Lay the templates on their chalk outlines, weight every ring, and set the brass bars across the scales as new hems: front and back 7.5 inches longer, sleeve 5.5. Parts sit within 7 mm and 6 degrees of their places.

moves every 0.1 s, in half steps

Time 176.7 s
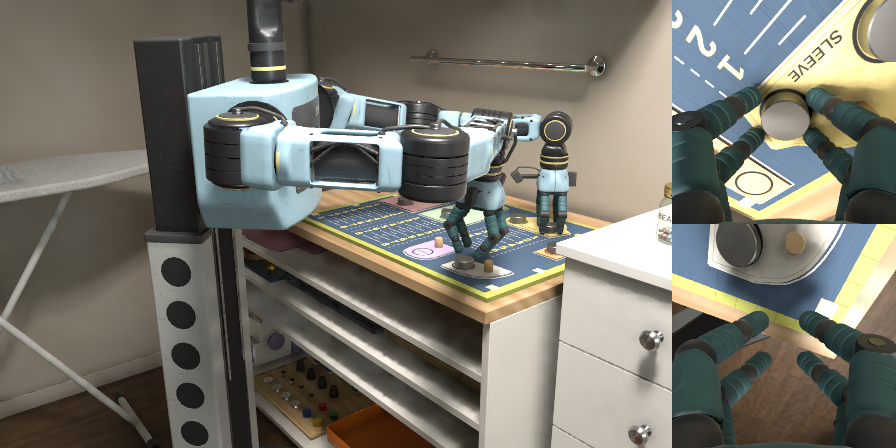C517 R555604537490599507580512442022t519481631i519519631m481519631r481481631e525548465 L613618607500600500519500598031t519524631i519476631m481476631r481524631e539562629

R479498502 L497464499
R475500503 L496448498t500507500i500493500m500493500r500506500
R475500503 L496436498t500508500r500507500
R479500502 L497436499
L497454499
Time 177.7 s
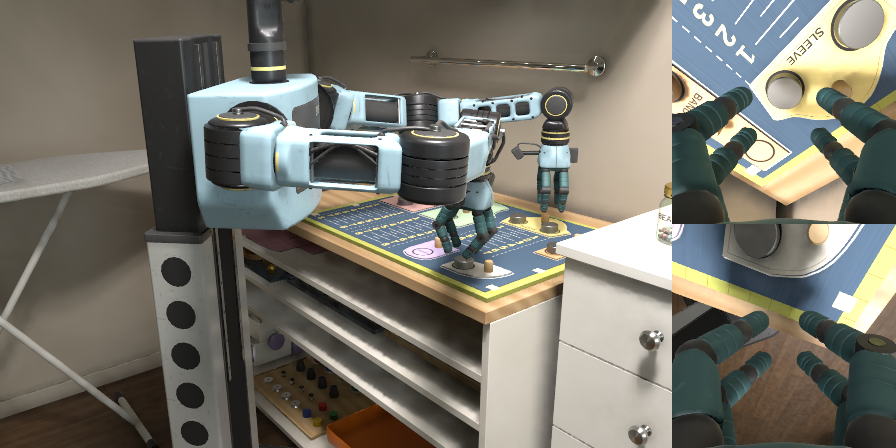C517 R550604538490599507580512442022t519481631i519519631m481519631r481481631e525548464 L613605608500600500518500598046t519532631i519469631m481469631r481531631e540558630

B486514513
B476524523
B467533532
R493496507 B460539538
B455543542
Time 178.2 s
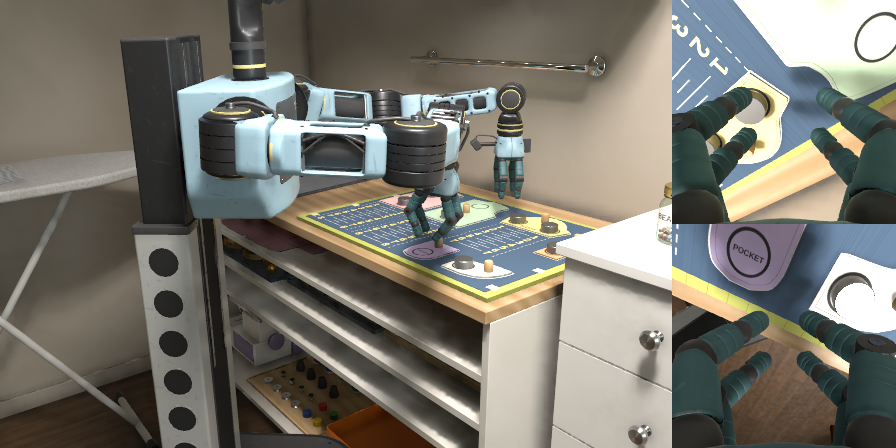C517 R537604566490599506586512450022t519481631i519519631m481519631r481481631e521548486 L593605642500600500508500600046t519532631i519469631m481469631r481531631e521558654

B454544543
B455543542
B459539539
B466534534
B474526526
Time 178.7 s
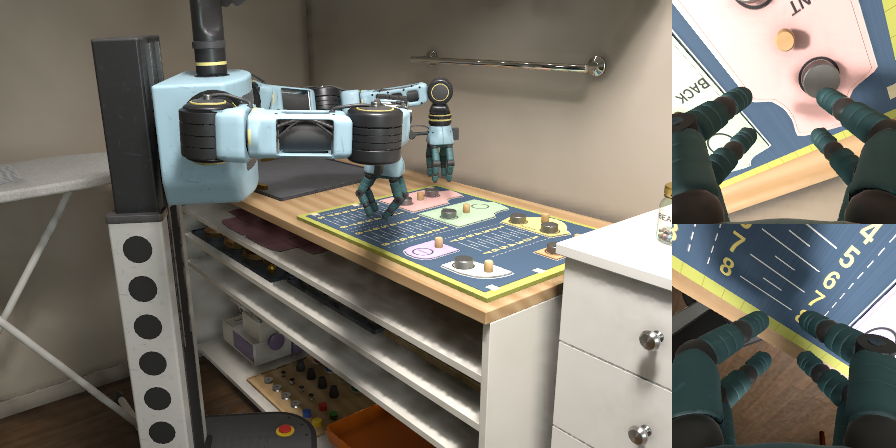C517 R515604602489599504592511463022t519481631i519519631m481519631r481481631e510548521 L559605684501600499494501600046t519532631i519469631m481469631r481531631e486558686

B484516516
B493507507
B497508506
B495518512
B491531521
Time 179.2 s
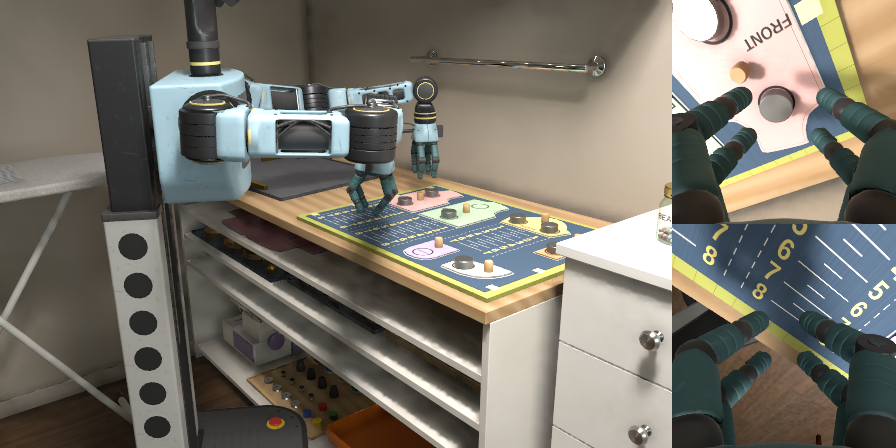C517 R511604611488599505594512467022t519481631i519519631m481519631r481481631e506548532 L552605695500600500490500599046t519532631i519469631m481469631r481531631e476558696

B487542529
B484550535
B482555539
B481558540
B481557540
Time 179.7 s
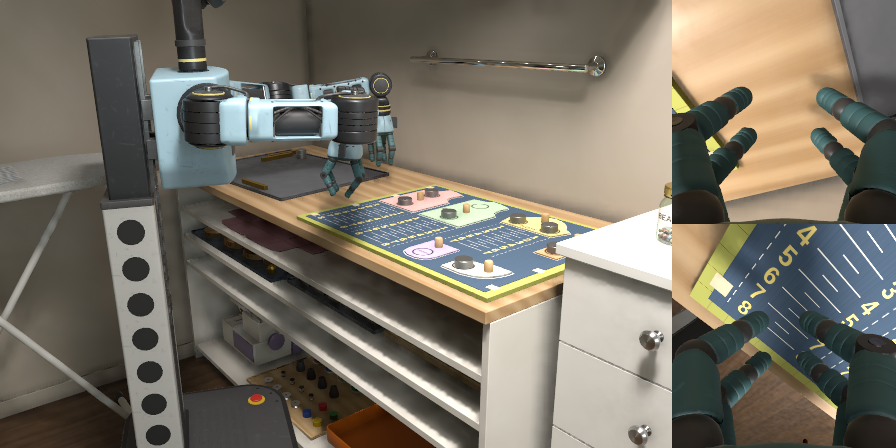C517 R494604651488599502597512480022t519481631i519519631m481519631r481481631e502548569 L523605740500600500477500597046t519532631i519469631m481469631r481531631e450558728

B482553537
B484547533
B487538527
B491527520
B496515511
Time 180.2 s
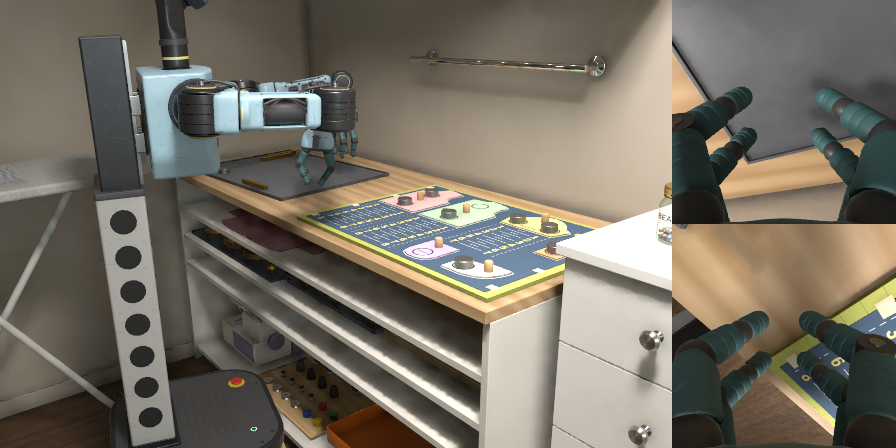C517 R478604679489599501599511490022t519481631i519519631m481519631r481481631e493548600 L498605770501600499467501594046t519532631i519469631m481469631r481531631e424558752

hold
hold
hold
hold
hold
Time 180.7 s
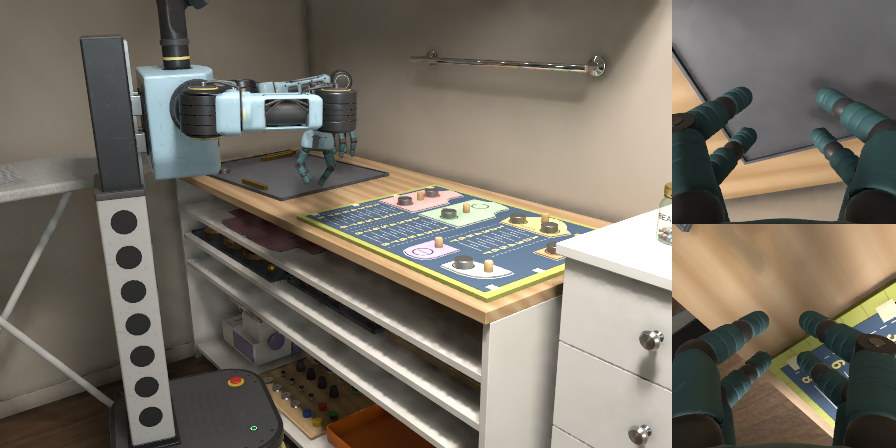C517 R478604679488599501599512490022t519481631i519519631m481519631r481481631e493548602 L498605770500600500467500594046t519532631i519469631m481469631r481531631e423558754

hold
hold
hold
hold
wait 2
R503498498 L491498508503498498500
